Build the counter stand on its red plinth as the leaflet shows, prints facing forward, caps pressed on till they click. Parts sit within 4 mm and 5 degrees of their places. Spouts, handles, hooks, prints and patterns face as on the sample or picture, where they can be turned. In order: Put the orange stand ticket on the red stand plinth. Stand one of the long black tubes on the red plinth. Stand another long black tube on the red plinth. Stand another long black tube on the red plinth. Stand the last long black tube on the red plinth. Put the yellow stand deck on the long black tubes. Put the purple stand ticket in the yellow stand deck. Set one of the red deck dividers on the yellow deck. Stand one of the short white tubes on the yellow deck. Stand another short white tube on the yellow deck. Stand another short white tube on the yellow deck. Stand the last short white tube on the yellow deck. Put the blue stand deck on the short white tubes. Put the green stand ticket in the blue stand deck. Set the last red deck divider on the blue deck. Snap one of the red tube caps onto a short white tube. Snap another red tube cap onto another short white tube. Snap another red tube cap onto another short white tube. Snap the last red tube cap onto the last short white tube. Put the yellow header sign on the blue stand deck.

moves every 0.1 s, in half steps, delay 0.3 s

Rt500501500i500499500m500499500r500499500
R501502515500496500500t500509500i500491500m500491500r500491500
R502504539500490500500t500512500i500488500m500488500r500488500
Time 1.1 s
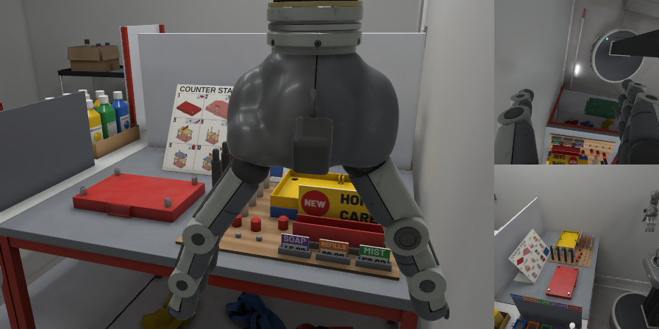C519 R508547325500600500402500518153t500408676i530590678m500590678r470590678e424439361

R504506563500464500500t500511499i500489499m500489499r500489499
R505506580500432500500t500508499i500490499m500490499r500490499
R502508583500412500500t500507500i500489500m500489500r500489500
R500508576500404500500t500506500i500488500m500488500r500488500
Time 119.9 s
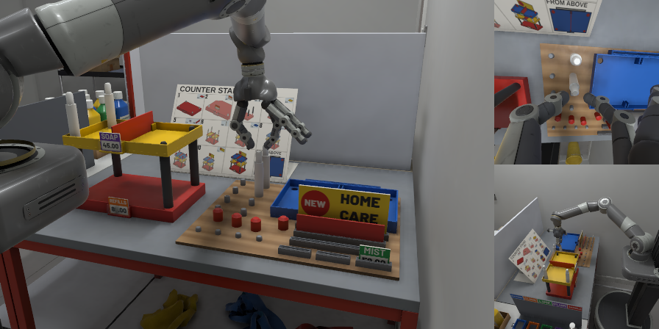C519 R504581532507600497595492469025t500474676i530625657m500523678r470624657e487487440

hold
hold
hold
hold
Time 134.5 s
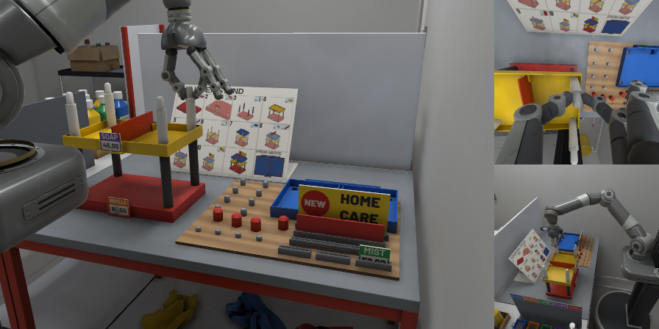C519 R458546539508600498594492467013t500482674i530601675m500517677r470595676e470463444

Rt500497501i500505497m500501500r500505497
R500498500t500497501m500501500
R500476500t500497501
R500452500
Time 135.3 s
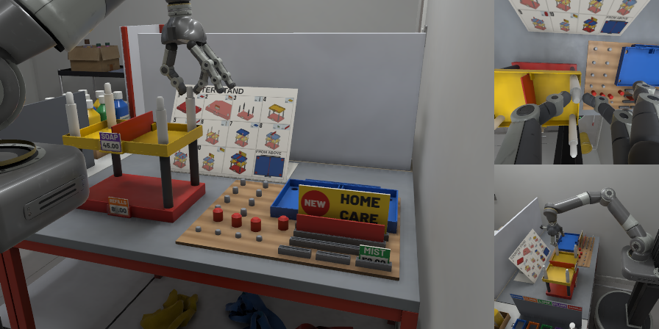C519 R458539539507600497594492467020t500477675i530606671m500521677r470600673e468460443

R500500500i500508493r500509493
Ri500505496m500501500
Rt500499500i500503497
Rt500490504i500498502m500510504r500496503
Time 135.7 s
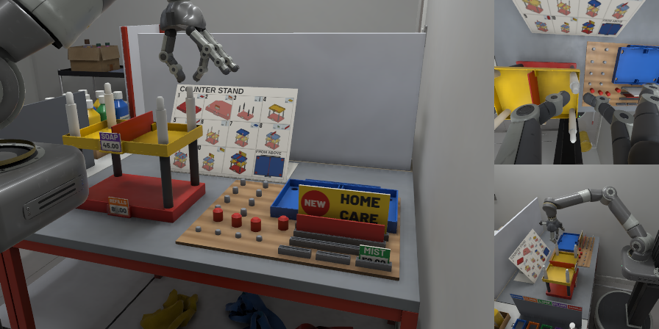C519 R458534539507600497594492467024t500475676i530620662m500522678r470621660e467459443

Rt500468507i500487510m500530506r500485511
Rt500447504i500476516m500553503r500475516
Rt500444496i500473515m500552497r500473515
Ri500480510r500481510
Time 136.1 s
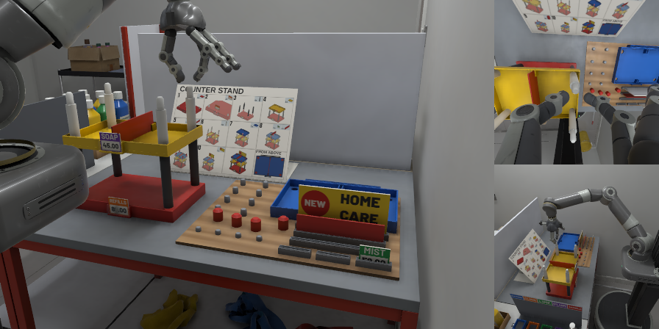C519 R458534539507600497594492467036t500470678i530621660m500529680r470621660e467459443

Rt500478494m500519495
Rt500490497
hold
R503500497t500502499i500495500m500497499r500495500
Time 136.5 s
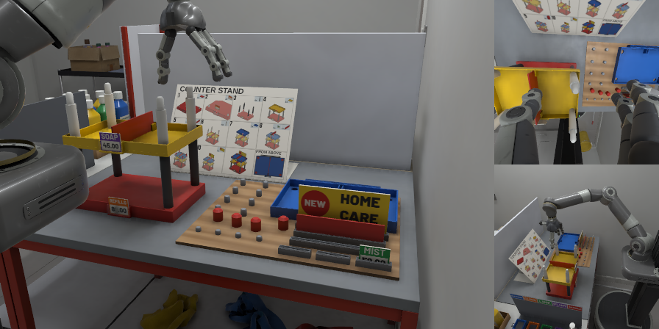C519 R458534539507600497594492467147t500414678i530593677m500584680r470593677e467459443

R515502488500496500500t500511500i500488500m500488500r500488500
R527508475500488500500i500489500r500489500
R540524469496470499500t500510499i500490499m500489499r500489499
R547538467494452498500t500508499i500490499m500490499r500489499
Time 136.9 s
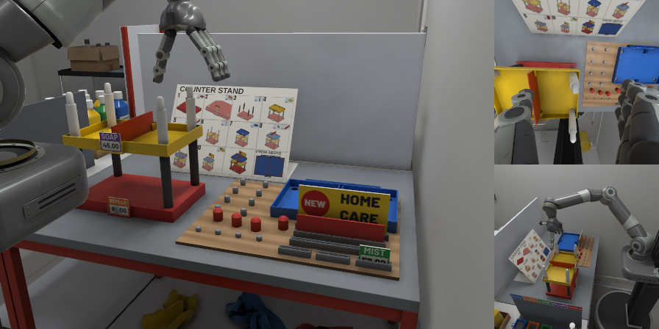C519 R459534538507600497594492468153t500410677i530587679m500587679r470587678e468459442

R543542472494442500500t500507500i500489500m500489500r500489500e529516476
R540538475492438499500t500506499i500488500m500488500r500488500e525518481
R539534479492438499500t500507499i500488500m500488500r500487500e519514487
R539536484492438499500t500508499i500488500m500488500r500488500e516512489
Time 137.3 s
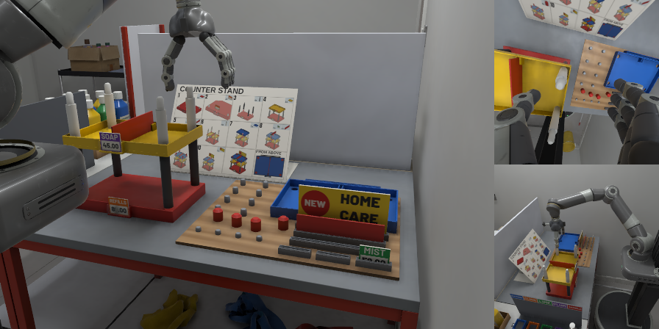C519 R468540532509600497599491495125t500423676i530572678m500571678r470571678e473460436

R539534485492438497500t500509500i500488500m500488500r500488500e516512491
R539536484491438497500t500509500i500488500m500488500r500488500e516514491
R539536485490438499500t500510500i500488500m500488500r500488500e515516492
R540536486489438501500t500511500i500488500m500488500r500488500
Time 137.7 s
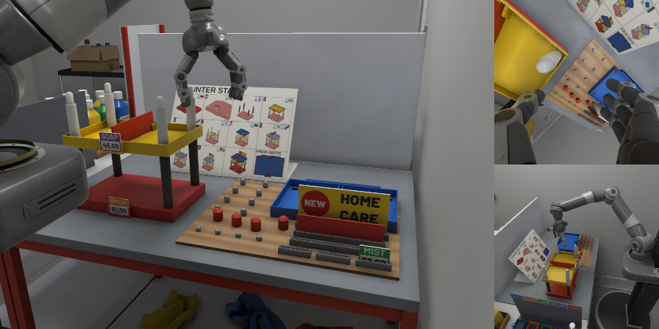C519 R477548527511599496590492543103t500431676i530557678m500557678r470556678e477463433

R540536486489438501500t500511500i500488500m500488500r500488500
R538538487490438499500t500511500i500488500m500488500r500488500
R535540489490438499500t500512500i500488500m500488500r500488500e515518494
R535540489490438499500t500512500i500488500m500488500r500488500e516522495
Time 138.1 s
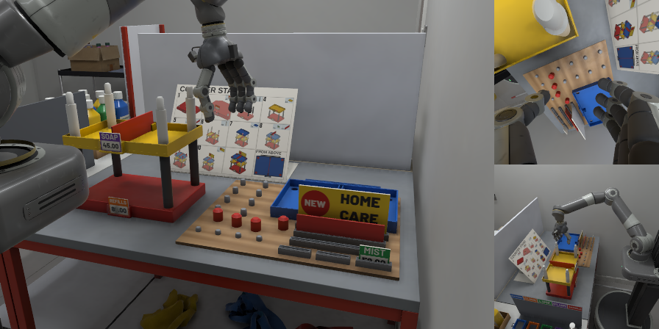C519 R486556524514599494559496581077t500442676i530543678m500542678r470542678e480466432

R535542491487438500500t500512500i500488500m500488500r500488500e513520498
R532542492487438500500t500512500i500488500m500488500r500488500e512520502
R532544492487438500500t500512500i500495500m500495500r500495500e512520502
R533544490487438500500t500512500i500495500m500494500r500495500e512520502
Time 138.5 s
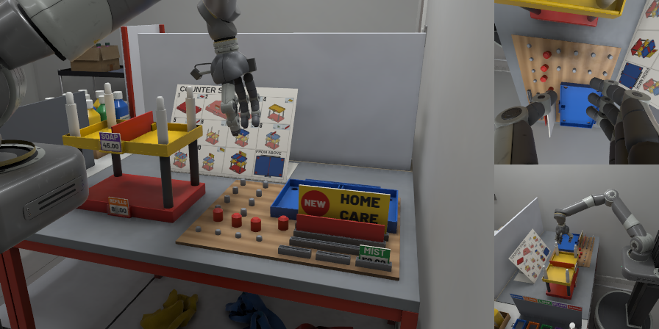C519 R493564522517598494521503598053t500454676i530530678m500530678r470529678e482469431

R532542492487438500500t500512500i500496500e509520503
R532544494485438499500t500512500e509522505
R530546493485438501500t500503499i500498499m500498499r500498499
R530546493485438501500t500512496i500493498m500493498r500493498
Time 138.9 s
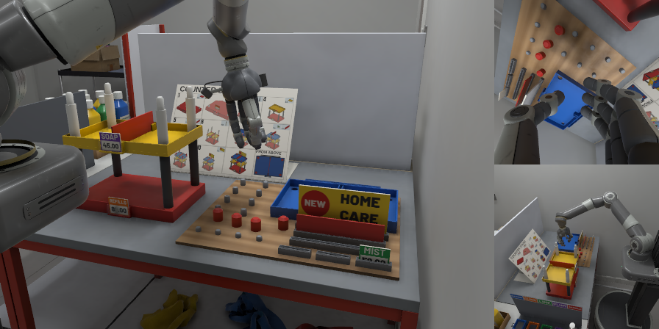C519 R502575519520598493467514594027t500469676i530519678m500519678r470519678e486475432

R530548493485440501500t500503500i500499500m500499500r500499500
R529550495485440501500t500511497i500495499m500495499r500496499e511530506
R532560494487446500500t500499502i500503501m500503501r500503501
R532568492489456501500t500503499i500499499m500500499r500499499
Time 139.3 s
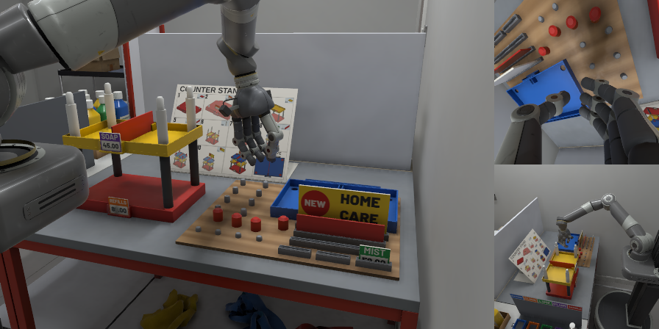C519 R509585518523597491428523566011t500479674i530514677m500514677r470514677e487480434

R521560494494476500500t500498502i500503501m500504501r500503501
R509544499498492499500
R503522499i500503501
hold
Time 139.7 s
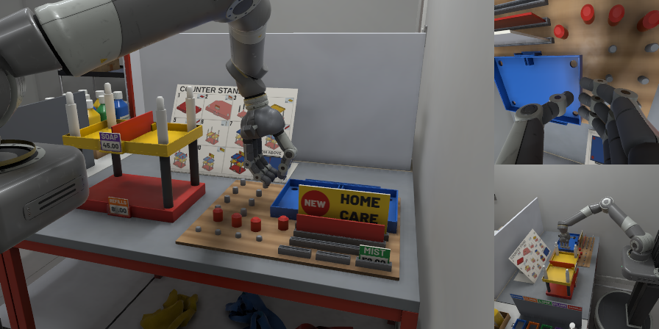C519 R515599516525596491409527533008t500483674i530514677m500514677r470514677e490488436

hold
hold
hold
R500516500e505514497
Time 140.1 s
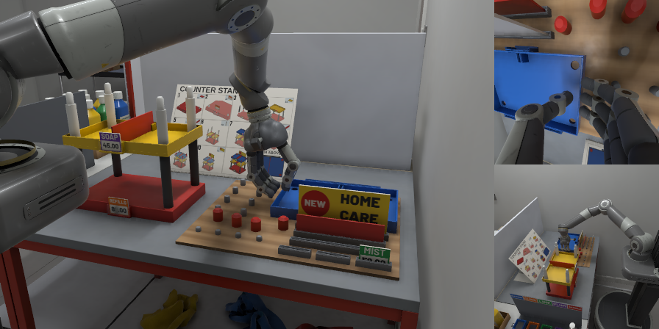C519 R516603516526596491409527531012t500481676i530516678m500516678r470516678e490490436

R499532502502500501500e508526501
R499538502e507528504
R500532500
R500518500
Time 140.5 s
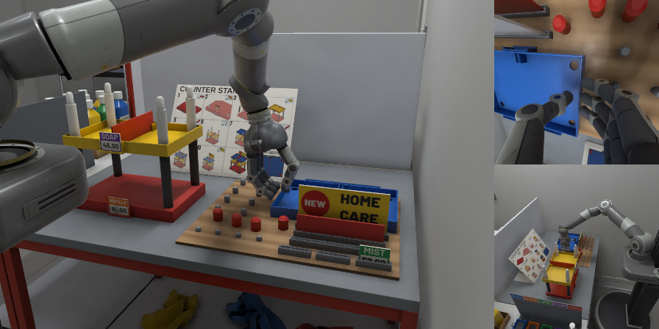C519 R516607516525596492409527531012t500481676i530517678m500516678r470516678e491493436

hold
R498500499
hold
hold
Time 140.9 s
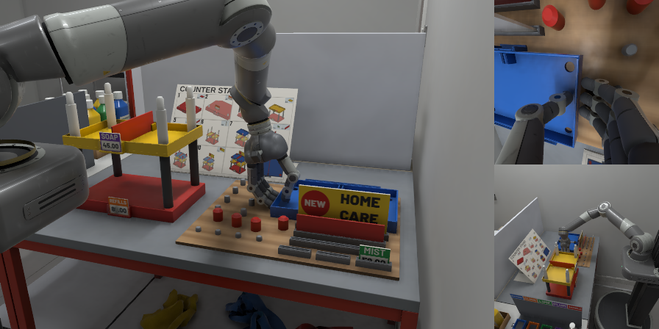C519 R516611517525596492409527531012t500481676i530517678m500516678r470516678e491496437

hold
Rt500505500i500495500m500495500r500495500
hold
Rt500505500i500495500m500495500r500495500
Rt500505500i500495500m500495500r500498500
Rt500501500i500494500m500499500r500500499
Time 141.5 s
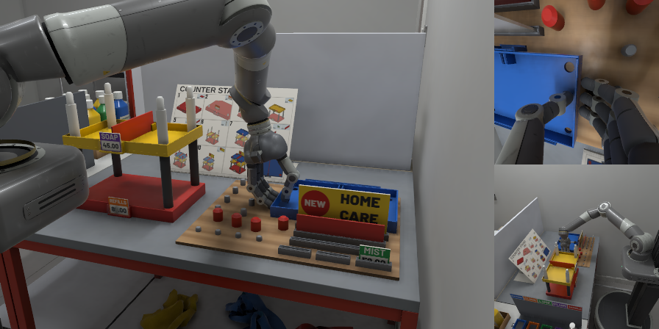C519 R516611516525596492409527531008t500483676i530515678m500514678r470514678e491495437

Rt500506497i500497498m500496498r500496498
Rt500518491i500491495m500490495r500490496
Rt500529484i500485493m500484493r500484494
R500490500t500531482i500484492m500484492r500484493
R500472500i500484492m500483492r500484493
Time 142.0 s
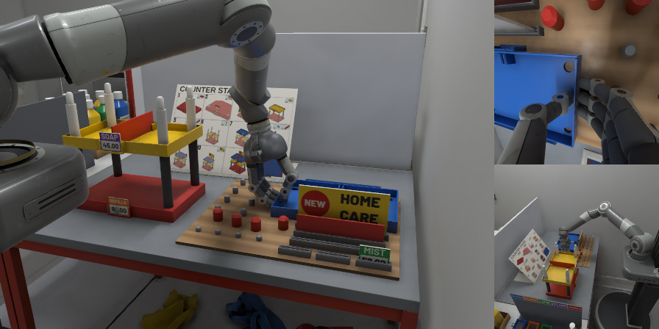C519 R516611516525596492409527531002t500486676i530511678m500511678r470511677e491496437

R497450501
R491432503i500484493m500484493
R478420508e487454496
R466410514499500497500e481450500
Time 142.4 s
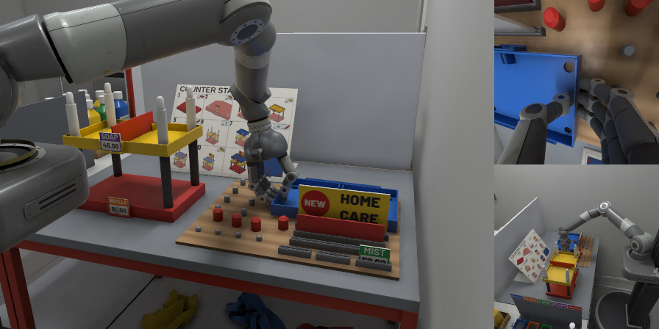C519 R516608516525597492409526531000t500488675i530510677m500510677r470510677e491492436

R456406517e473442506
R449406519e468440508
R446408516497500495500e466444508
R445410513
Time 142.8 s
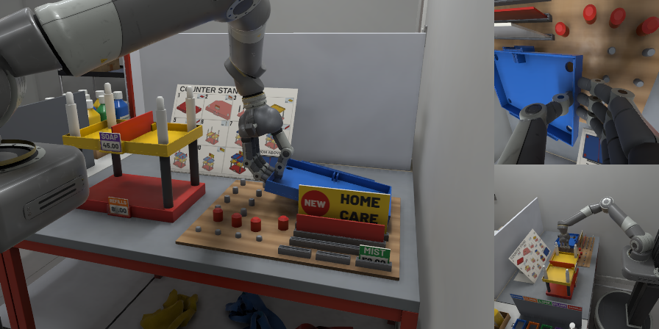C519 R510590519524597492409526531000t500487676i530510677m500510677r470510677e487480434

R443410513
R443410513
R441410512499502496500e460452506
R442412510497502495500e460456506
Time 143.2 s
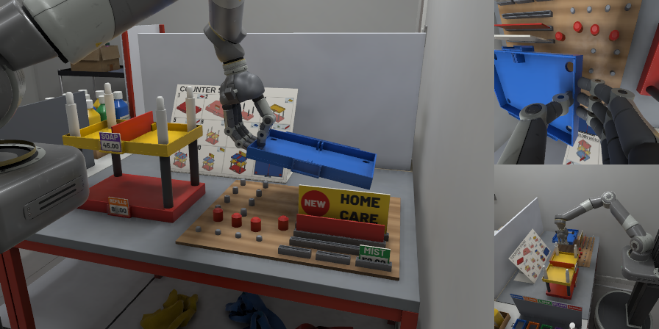C519 R498570522526596492409527531000t500487676i530510677m500510677r470510677e479468435

R439412511497500495500i500485494e458456507
R437416511
R429424510
R421432509497500495500
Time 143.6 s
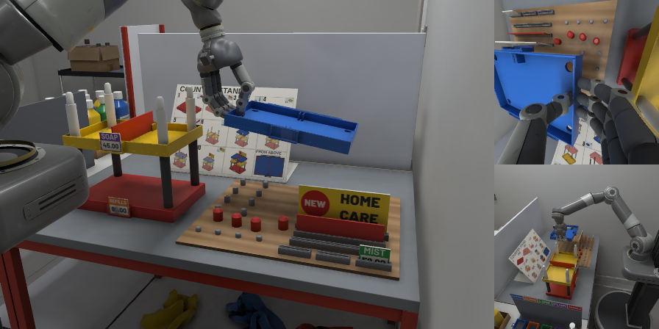C519 R485550525527596491409528532000t500487676i530510677m500510677r470510677e471458435

R410446510e454472518
R401462511e461482523
R399474511e460486527
R398482510499500496500e458490530
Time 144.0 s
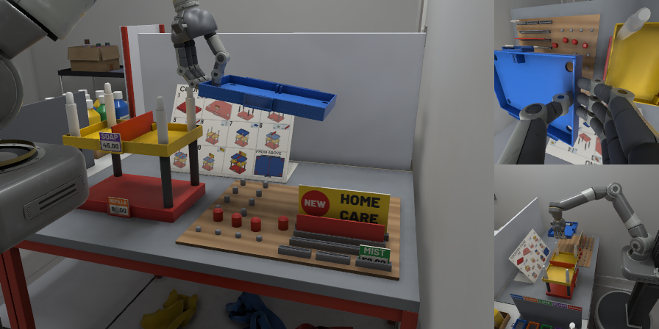C519 R469534527528595491410530531000t500487676i530510677m500510677r470510677e461450437

R395486511e457494534
R395486511497500495500e454496537
R397486512e453498541
R396488514499500496500e451500540
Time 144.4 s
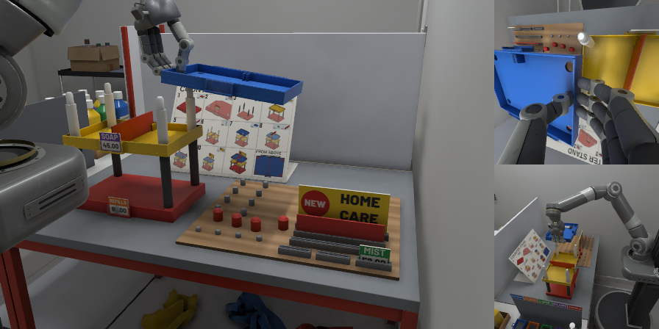C519 R446529529529595490410531531000t500487676i530510677m500510677r470510677e453448444

R397488512e447504539
R397488512499500496500e444506540
R395490511
R394490513
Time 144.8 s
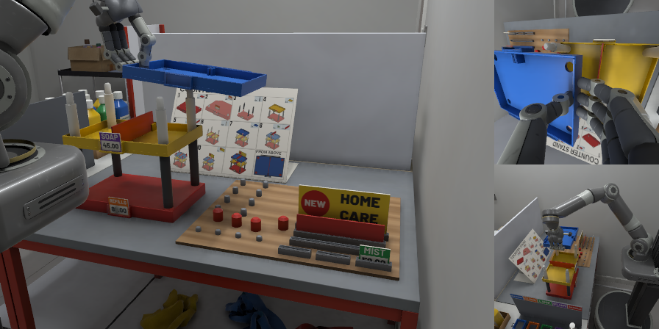C519 R422526532531595490410532531000t500487676i530510677m500510677r470510677e443448452

R397496512499500496500t500532481i500486494m500485493
R399504513e439524543
R418516511e456526538
R452528505e475522525
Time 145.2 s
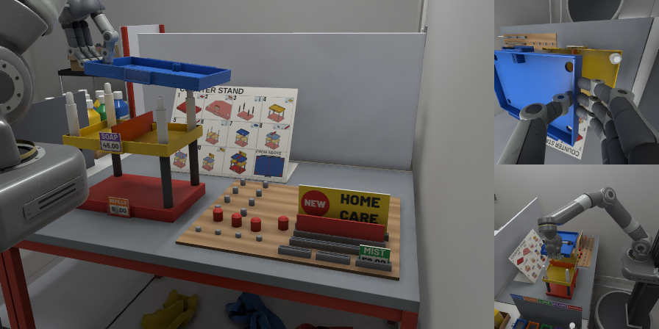C519 R399524535532594489411533531000t500487676i530510677m500510677r470510677e429450462

R481526500e491514514
R496512499e496506505
R500500500e498500499
Re496498499
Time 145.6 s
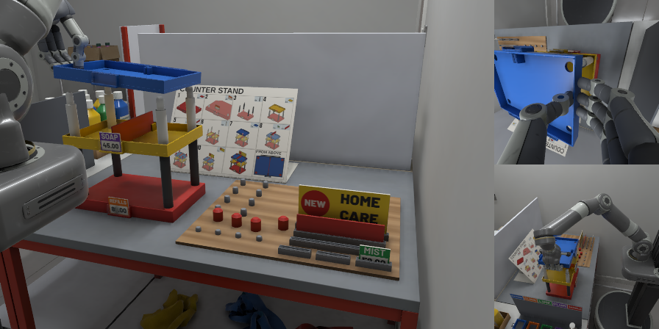C519 R384529537532594489411534531000t500487676i530510677m500510677r470510677e423455468

hold
hold
R500512500499500489500
R502526501500500481500
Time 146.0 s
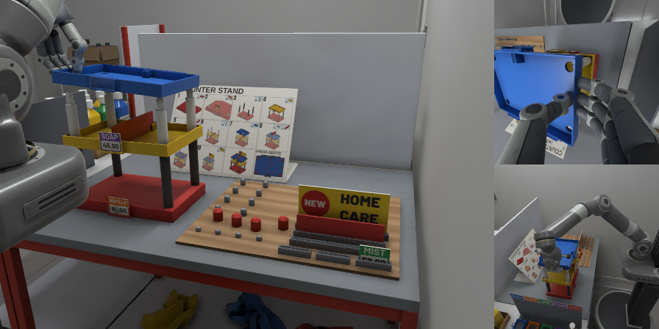C519 R384530537532594489411534531000t500487676i530510677m500510677r470510677e423455468

R499532502
R500530500
R503530497499500497500
R501530498
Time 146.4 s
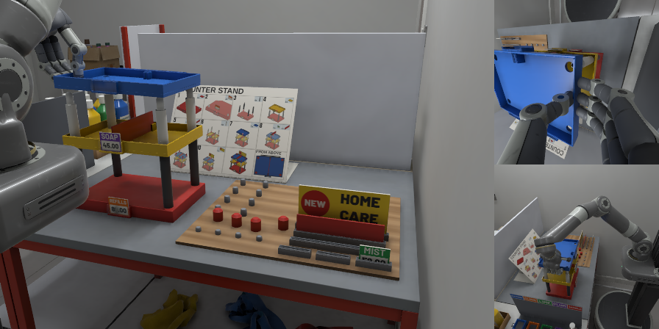C519 R384534538539591489414540531000t500487676i530510677m500510677r470510677e420457470

R498530499
R500526500
R501514498
hold
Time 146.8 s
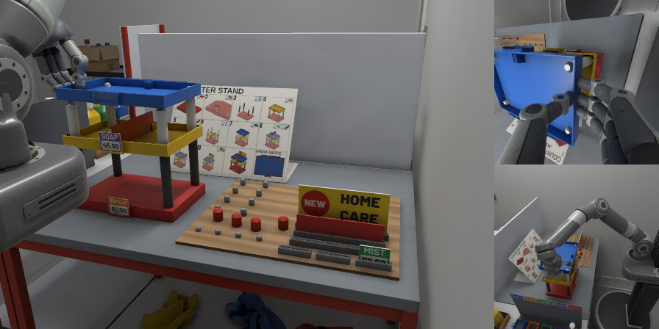C519 R384542538539591489414541531000t500487676i530510677m500510677r470510677e421460472

R500502500
hold
R500504500t500525486i500490496m500489496r500488495
Rt500509496i500496499m500496499r500496499
Rt500499500i500501500m500501500r500501500
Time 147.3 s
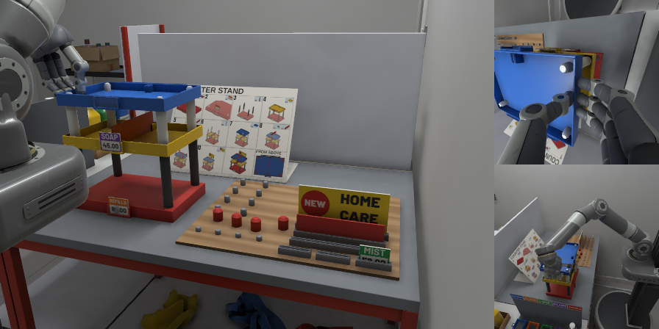C519 R384543538539591489414541531000t500487676i530510677m500510677r470510677e421460473

Rt500498500i500502500m500502500r500502500
R503504499500500500500t500498500i500504500m500504500r500504500
Rt500498499i500504500
Rm500503500r500503500
R500498500
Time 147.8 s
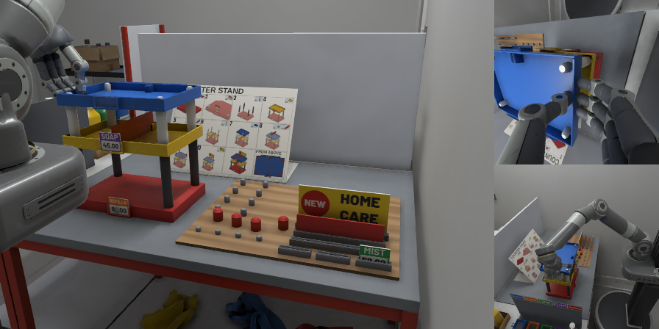C519 R384544538539591489414541531005t500483677i530511677m500511677r470511677e421461473

R500494500
R500474500i500501500e497494495
R506452496i500501501m500501501r500501501e498482487
R534444480500502500500i500501501e522464467
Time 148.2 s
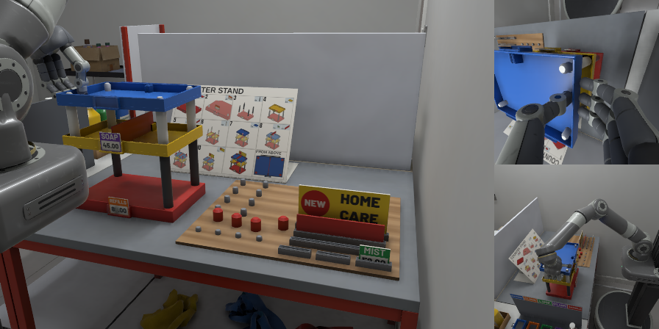C519 R384544537539591489414541531010t500482676i530514677m500515677r470515677e421460472

R567450463502504501500i500501501e549454449
R591466454504508501500e567454438
R597482450506512502500e571460431
R595494449510516501500e571466427
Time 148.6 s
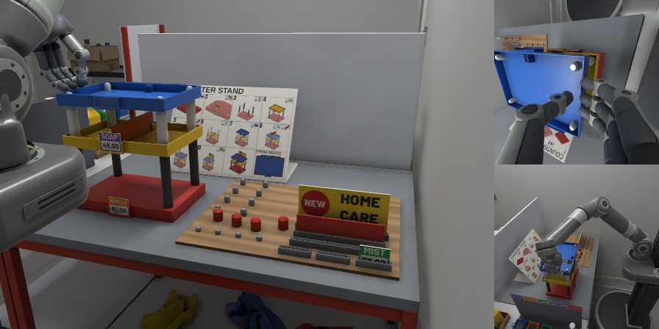C519 R387535536539591489414541531012t500482676i530516678m500517678r470516678e423456469

R595498449512520502500e565466420
R595496448511522504500e539454410
R595496448511524504500e504440398
R593496449512524502500e476436395
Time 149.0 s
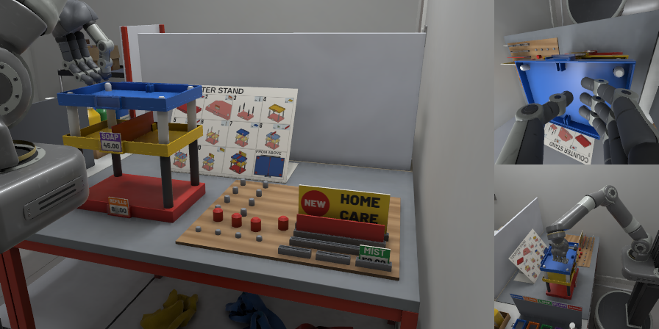C519 R410530524537593492417537543011t500482676i530516678m500516678r470516678e442445448

R593498449513524504500e456440399
R595498449513524504500e444448408
R597498450513524504500e450462422
R595502449511524506500
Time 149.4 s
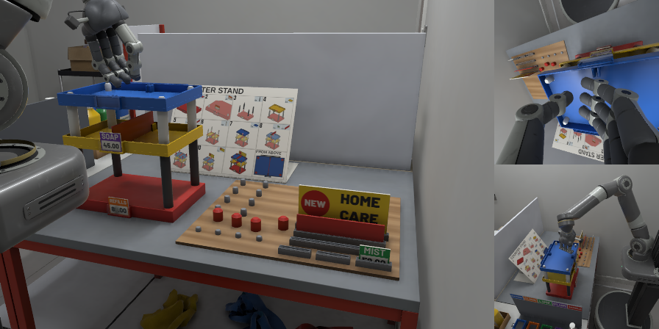C519 R431530512533594495426530560011t500482676i530516678m500516678r470516678e438431425

R595506448511524506500
R595516449511524504500
R590526450511524504500
R588536451513524506500
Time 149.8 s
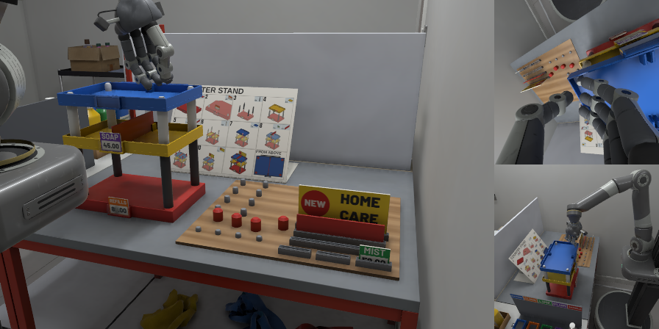C519 R452530501528596498438520576011t500482676i530516678m500516678r470516678e429425410

R586544451511524506500e524504478
R583548452511524506500e540510480
R583550452511524506500e546512482
R581550453511526506500
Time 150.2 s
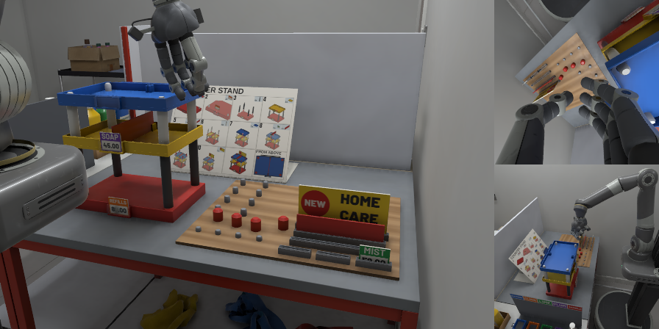C519 R473537490524597502453510588011t500482676i530516678m500516678r470516678e430424404

R581552453511526506500
R582552451510524508500
R582550451510524508500
R583550452508524507500e564532473
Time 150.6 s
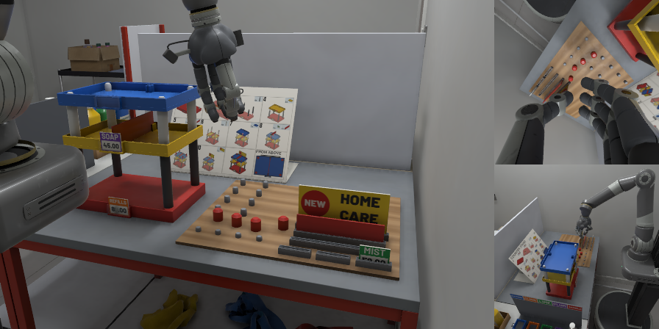C519 R491548479520598506471500596011t500482676i530516678m500516678r470516678e442428400

R583552454508524507500e566536472
R581552453508526507500e562538472
R582552451508526507500
R582552451508524507500
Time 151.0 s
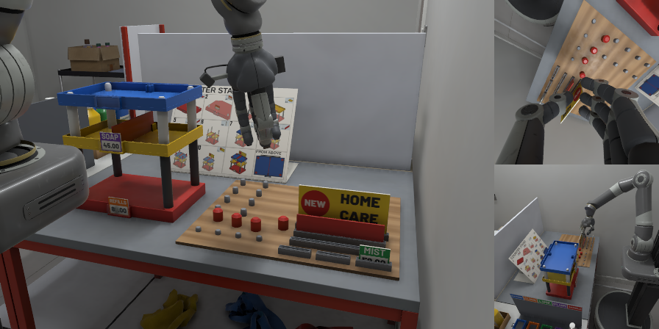C519 R509560468515598510489492599011t500482676i530516678m500516678r470516678e456435395

R581552453508524507500
R583552452508524507500
R581552453508524509500
R581552453506520506500
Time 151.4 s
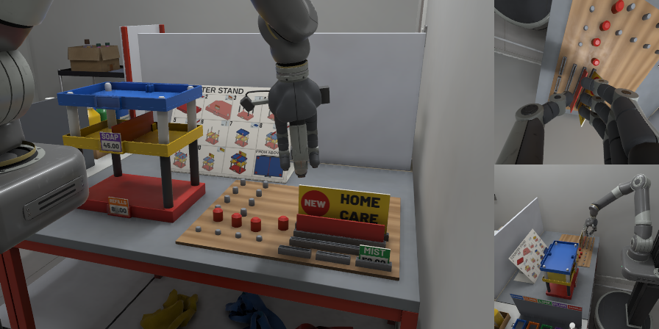C519 R528572458511599513509486599011t500482676i530516678m500516678r470516678e470446388

R580554455505516504500e551564473
R576560456503512503500e550568477
R566564459501508503500e545568485
R544558475
